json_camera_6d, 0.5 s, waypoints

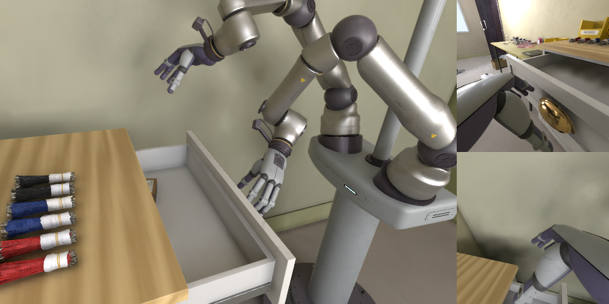R -171 -198 839, -67 72 15, -38 -52 77, 106, tips 17 -12 136, 28 115 137, 5 116 138, -18 116 134. L 43 119 815, -62 74 25, -9 -39 92, 106, tips 17 12 136, 28 -114 137, 6 -116 138, -18 -116 134. Camera 1284, 7 -88 -46
{"right": {"position": [-0.171, -0.198, 0.839], "rotation": [-0.630, -0.459, -0.626, -0.385, -0.516, 0.766], "gripper": 0.106, "thumb": [0.017, -0.012, 0.136], "index": [0.028, 0.115, 0.137], "middle": [0.005, 0.116, 0.138], "ring": [-0.018, 0.116, 0.134]}, "left": {"position": [0.043, 0.119, 0.815], "rotation": [-0.779, -0.546, -0.309, -0.093, -0.387, 0.917], "gripper": 0.106, "thumb": [0.017, 0.012, 0.136], "index": [0.028, -0.114, 0.137], "middle": [0.006, -0.116, 0.138], "ring": [-0.018, -0.116, 0.134]}}

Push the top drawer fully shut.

{"right": {"position": [-0.171, -0.197, 0.839], "rotation": [-0.630, -0.459, -0.626, -0.384, -0.516, 0.766], "gripper": 0.106, "thumb": [0.017, -0.012, 0.135], "index": [0.028, 0.115, 0.138], "middle": [0.005, 0.115, 0.138], "ring": [-0.018, 0.116, 0.134]}, "left": {"position": [-0.046, 0.132, 0.776], "rotation": [-0.777, -0.550, -0.305, -0.086, -0.387, 0.918], "gripper": 0.106, "thumb": [0.017, 0.012, 0.136], "index": [0.028, -0.115, 0.137], "middle": [0.005, -0.116, 0.138], "ring": [-0.018, -0.116, 0.134]}}
